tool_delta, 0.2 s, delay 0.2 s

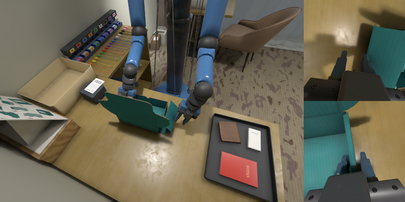R -218 695 461, -27 82 -51, -93 -10 34, 29. L 98 666 347, -35 93 -10, -90 -30 32, 35. Base. Camera 1543, -6 81 58, 100 8 0

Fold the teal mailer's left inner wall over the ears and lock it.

R495500511499502501500 L503540498466500493506 B500500499
